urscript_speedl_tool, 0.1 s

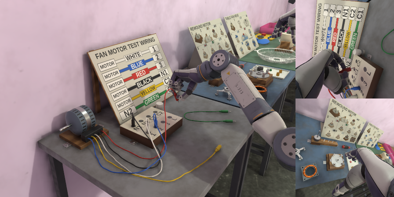R 596 253 1134, 0 100 0, -30 0 95, 96, tips 15 -12 123, 21 106 124, 4 106 125, -13 107 122, -28 104 102. L 94 405 847, -57 81 -16, 43 13 -89, 1, tips 18 -34 106, 19 -56 108, 6 -45 66, -10 -43 58, -21 -41 53. Camera 1326, 0 43 90, 100 0 0

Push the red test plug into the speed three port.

speedl(in_tool([0.000, 0.000, 0.000, 0.00, 0.00, 0.00]), a=5) # right
rq_move(0) # right
set_thumb([0.000, 0.000, 0.000]) # right
set_index([0.000, 0.000, 0.000]) # right
set_middle([0.000, 0.000, 0.000]) # right
set_ring([0.000, 0.000, 0.000]) # right
set_little([0.000, 0.000, 0.000]) # right
speedl(in_tool([-0.075, 0.014, 0.048, 0.09, -0.61, 0.28]), a=5) # left
rq_move(255) # left
set_thumb([0.000, 0.000, 0.000]) # left
set_index([0.000, 0.000, 0.000]) # left
set_middle([0.000, 0.000, 0.000]) # left
set_ring([0.000, 0.000, 0.000]) # left
set_little([0.000, 0.000, 0.000]) # left
